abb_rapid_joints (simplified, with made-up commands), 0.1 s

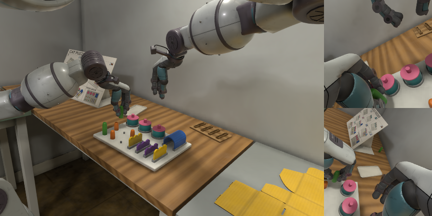R joints 95 59 -108 121 62 -38 24, 562 -140 206, 1 0 -100, 66 75 1, 30, tips 21 33 154, 33 83 155, 9 83 155. L joints 15 17 -39 125 -11 -89 43, 500 14 99, 7 0 -100, -100 -3 -7, 7, tips 22 -44 153, 34 -73 155, 9 -69 154. Torso joints 560. Base. Camera -222 -571 473, 83 44 -35, 49 -87 8
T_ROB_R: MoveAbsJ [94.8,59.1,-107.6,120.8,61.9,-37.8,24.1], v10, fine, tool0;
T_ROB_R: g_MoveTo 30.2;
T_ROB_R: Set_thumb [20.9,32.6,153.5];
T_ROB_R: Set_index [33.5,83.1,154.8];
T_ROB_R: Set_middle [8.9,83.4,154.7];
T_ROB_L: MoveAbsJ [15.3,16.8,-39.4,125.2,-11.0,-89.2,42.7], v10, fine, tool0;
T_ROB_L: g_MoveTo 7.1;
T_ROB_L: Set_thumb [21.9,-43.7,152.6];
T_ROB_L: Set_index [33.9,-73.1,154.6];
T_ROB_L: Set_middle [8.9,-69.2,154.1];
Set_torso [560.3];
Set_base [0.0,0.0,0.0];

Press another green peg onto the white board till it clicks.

T_ROB_R: Set_index [33.5,83.0,154.8];
T_ROB_R: Set_middle [8.9,83.3,154.8];
T_ROB_L: MoveAbsJ [13.0,14.3,-44.0,127.1,-16.0,-91.9,44.0], v400, fine, tool0;
T_ROB_L: g_MoveTo 0.0;
T_ROB_L: Set_thumb [23.7,-70.0,142.6];
T_ROB_L: Set_index [31.0,-58.6,149.4];
T_ROB_L: Set_middle [8.2,-58.2,148.9];
